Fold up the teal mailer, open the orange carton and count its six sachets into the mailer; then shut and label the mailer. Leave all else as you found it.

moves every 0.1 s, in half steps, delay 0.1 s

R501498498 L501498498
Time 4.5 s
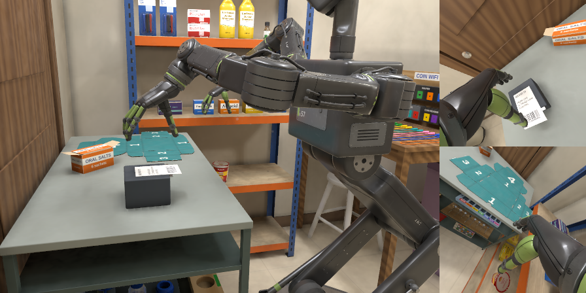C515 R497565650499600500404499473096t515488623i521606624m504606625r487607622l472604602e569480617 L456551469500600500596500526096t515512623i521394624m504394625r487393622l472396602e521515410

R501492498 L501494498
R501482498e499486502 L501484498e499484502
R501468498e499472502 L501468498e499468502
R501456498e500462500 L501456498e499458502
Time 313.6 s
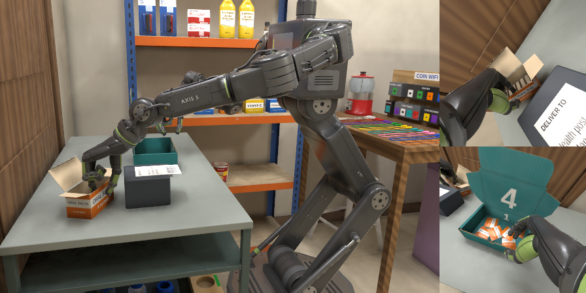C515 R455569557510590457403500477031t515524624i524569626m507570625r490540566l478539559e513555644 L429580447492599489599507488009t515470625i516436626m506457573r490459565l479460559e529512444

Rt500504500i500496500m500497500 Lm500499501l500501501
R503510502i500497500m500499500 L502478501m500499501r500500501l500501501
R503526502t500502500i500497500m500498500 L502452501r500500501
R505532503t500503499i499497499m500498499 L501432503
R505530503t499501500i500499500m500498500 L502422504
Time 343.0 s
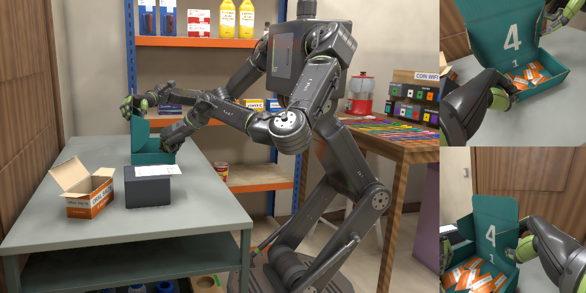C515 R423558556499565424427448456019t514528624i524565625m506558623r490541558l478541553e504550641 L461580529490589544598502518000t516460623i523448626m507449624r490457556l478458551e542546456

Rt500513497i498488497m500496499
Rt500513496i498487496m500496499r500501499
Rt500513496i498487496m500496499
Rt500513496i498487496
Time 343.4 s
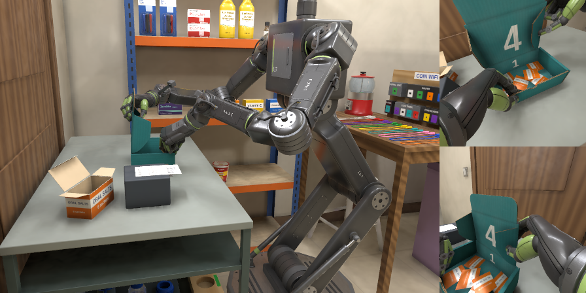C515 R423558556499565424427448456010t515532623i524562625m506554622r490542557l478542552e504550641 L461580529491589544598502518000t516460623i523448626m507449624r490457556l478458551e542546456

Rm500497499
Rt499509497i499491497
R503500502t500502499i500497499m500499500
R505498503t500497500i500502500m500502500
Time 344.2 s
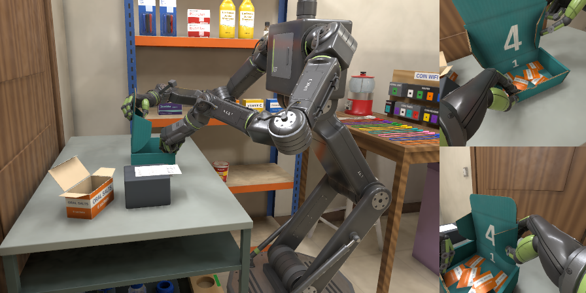C515 R424557557498565424427448456024t514526623i524569625m506561622r490542557l478542552e505550642 L461580529491590544598502518000t516460623i523448626m507449624r490457556l478458551e542546456

R506494506t501473500i500521499l500499503
R504496509t501480499i500508500m500511501r500497504l501499505
R502496511t500498500i500499500r500498504l500499504
R501494513t500506501i500496501l500499504
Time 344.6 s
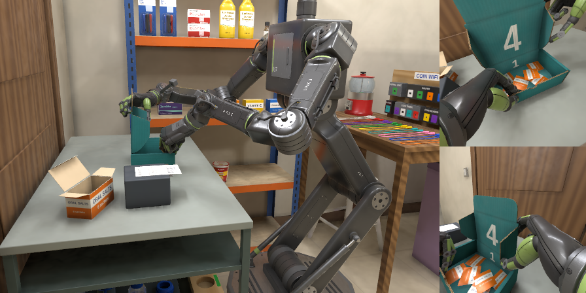C515 R424557559499565424427448456070t515500623i524587625m506582625r490540562l479540556e506550643 L461580529491590544598502518000t516460623i523448626m507449624r490457556l478458551e542546456

R499494521t500508501r500500502l500500502
R496494528
R493488541501502498500t500504500i500499500m500501500r500501501
R492482554504506498500r500501501
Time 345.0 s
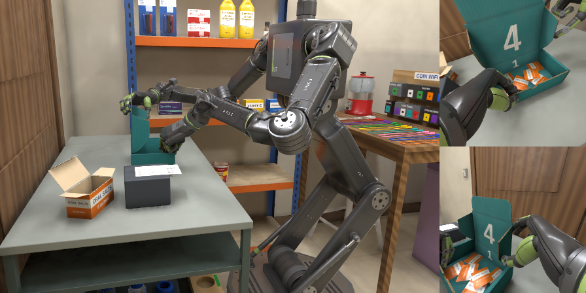C515 R423555565498566425426448457060t515508624i524584626m506583625r490540565l478539559e507548646 L461580529491590544598502518000t516460623i523448626m507449624r490457556l478458551e542546456

R494472558507510493500
R500466552509514489500
R501474532507510493500
hold
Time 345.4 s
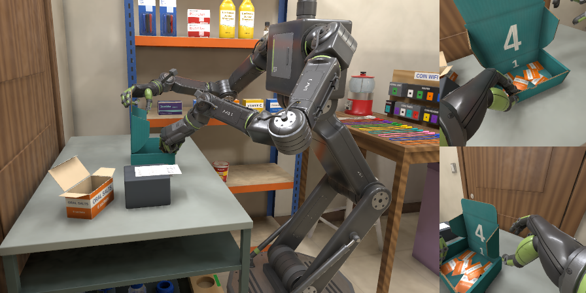C515 R422550576496570428420455460059t515510624i524583625m506583625r490540566l478539559e508542655 L461580529491590543598502518000t516460623i523448626m507449624r490457556l478458551e542546456

hold
hold
R499472494506508490500t500505500i500495500m500496500
R496448491511514479500t500513500i500488500m500489500
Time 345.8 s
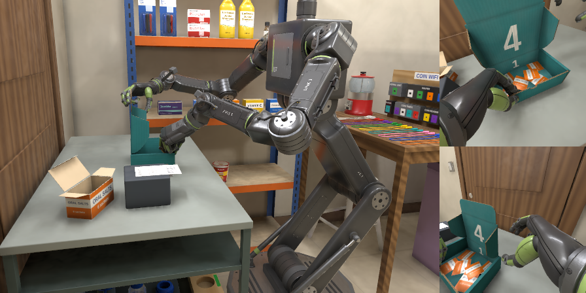C515 R422549576497570429419456460058t515510624i524583625m506583625r490540566l478539559e507542655 L461580529491590544598502518000t516460623i523448626m507449624r490457556l478458551e542546456

R494438491513516475500i500488500m500489500
R495440490515518476500t500511500i500489500m500489500
R495438482515520481500t500502500m500496500
R498440470514522485500t500502500m500496500
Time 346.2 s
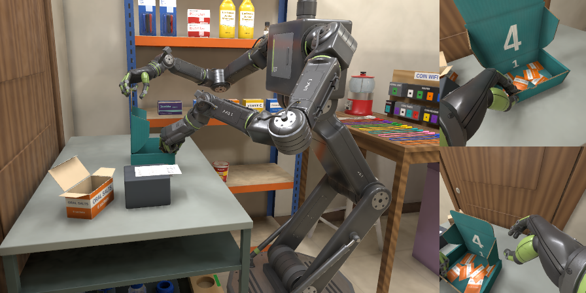C515 R421536574501578437408475468032t515523624i524569626m506570625r490540566l478539559e500532657 L461580529491590543598502518000t516460623i523448626m507449624r490457556l478458551e542546456

R500442455515522491500t500502500
R503444443515522498500t500499500m500501500
R510456433516520505500t500505499i500497499m500498499
R517470425513518509500t500502500i500500499m501499500
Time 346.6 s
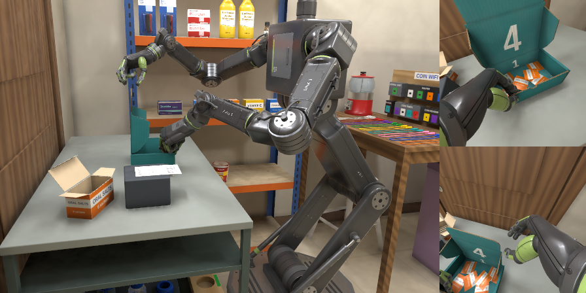C515 R420525564495584447403482482029t515524624i524567626m506569625r490540566l478539559e490525649 L461580529491590543598502518000t516460623i523448626m507449624r490457556l478458551e542546456

R525486421511512509500t500507499i500497499m500497499
R528498423508508510500t501512497i499495499m500495499r500500497l500500498e476500444
R520502454506504506500t502517495i499492498m500492497l501500497
Rt500495501i500504501m500502501r500500501l500500501 Lt503465481i495519491m498516492
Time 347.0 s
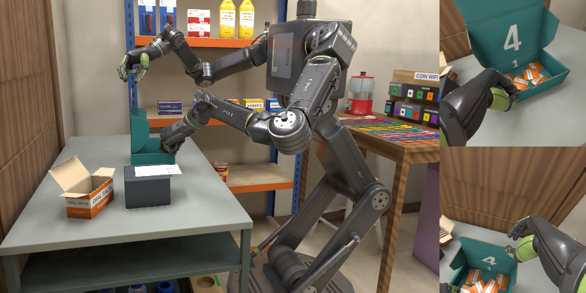C515 R425523548484588454403477489010t516537621i523561624m506563623r490540563l479539557e483524635 L461580529491589544598502518000t516460623i523448626m507449624r490457556l478458551e542546456

R502500501500500500500m500505502l500500502
hold
Li493518491m499515491
hold
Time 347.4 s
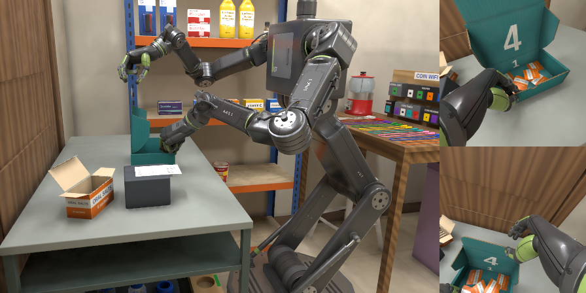C515 R425523548484588454403477489026t515526624i523567625m506567625r490540566l478539559e483524635 L461580529490590544598502518000t516460624i526448626m506449624r490457556l478458551e542546456

hold
hold
hold
R501500503
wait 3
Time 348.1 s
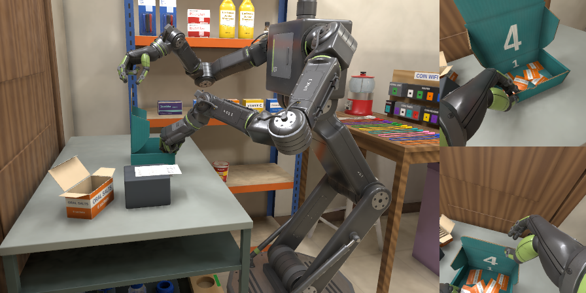C515 R425523548484588454403477489027t515526624i523567625m506567625r490540566l478539559e483524635 L461580529490590544598502518000t516460624i526448626m506449624r490457556l478458551e542546456

R504516498500502504500
R506536499497504508500
R507542500496504510500
R507538500498504511500 Lt504465481i492519491m499515492
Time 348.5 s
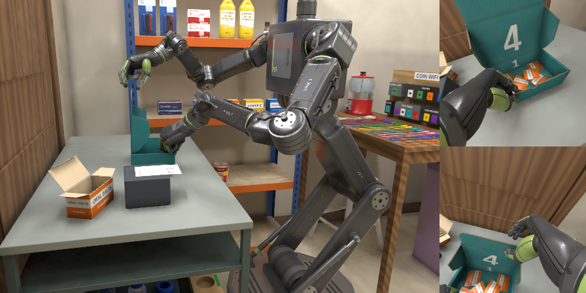C515 R425528548480586454404473491027t515526624i523567625m506567625r490540566l478539559e485527636 L461580529490589544598502518000t516460624i526448626m506449624r490457556l478458551e542546456

R506524499
R503508499
hold
hold
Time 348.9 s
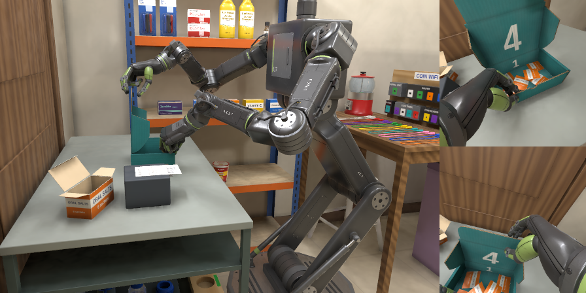C515 R426533548476585454405469493027t515526624i523567625m506567625r490540566l478539559e487532637 L461580529490590544598502518000t516460624i526448626m506449624r490457556l478458551e542546456

Rt500504500i500495500m500495500
Li492520490
Ri500495500m500495500
Rt500503500i500495500m500495500
Rt500503500i500495500m500495500
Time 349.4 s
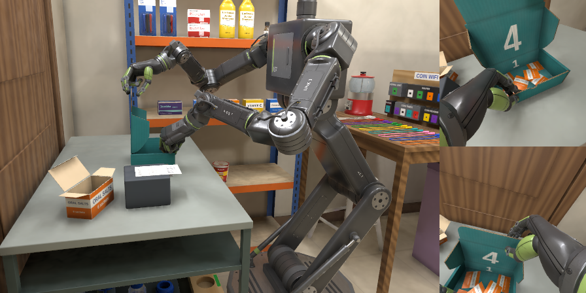C515 R426533548476585454405469493018t515530624i523563625m506563625r490540566l478539559e487531637 L461580529490590544598502518000t516460624i525448626m506449624r490457556l478458551e542546456

Ri500495500m500495500
Rt500503500i500495500m500495500
Rt500503500i500495500m500495500
Rt499504501i500494500m500495500
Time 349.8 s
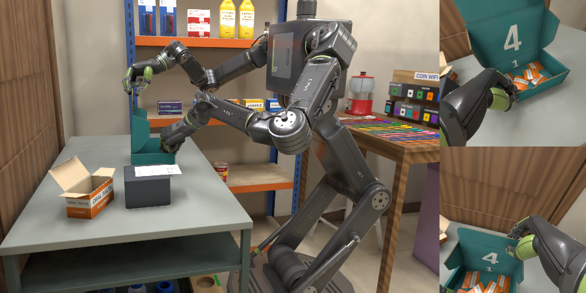C515 R426533548476585454405469493010t516532624i524557626m506557626r490540566l478539559e487531637 L461580529491590544598502518000t516460624i524448626m506449624r490457556l478458551e542546456

Ri500495500m500495500
Rt500505500 Li494521489
Rt500507499m500499499
Rt501512496i499494498m500495497r500500499l501500499
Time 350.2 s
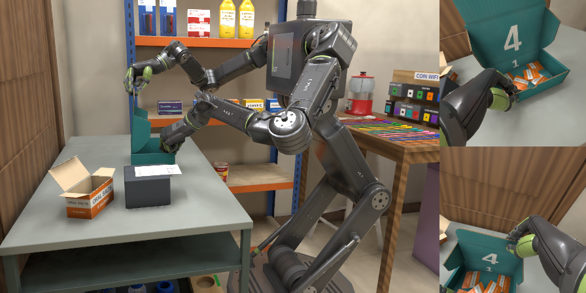C515 R426533548476585454405469493001t515536625i524552626m506552626r490540566l478539559e487531637 L461580529491590544598502518000t516460624i524448626m506449624r490457556l478458551e542546456

Rt502521492i497489495m499490494r500500497l501500497
Rt504528487i495484493m498485492
Rr500500497
Rr500500497l500500498
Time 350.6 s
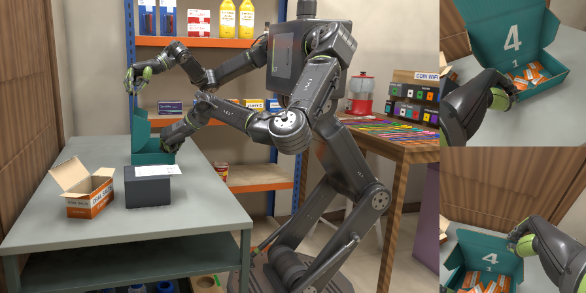C515 R426533548476585454405469493000t515539624i523551626m509552625r490540563l479540557e487531637 L461580529491590544598502518000t516460624i523448626m506449624r490457556l478458551e542546456

Rm496486492l500500498
Rr500500497l500501498
R504498500501500503500
R515502502500506514500r500500497l500501498
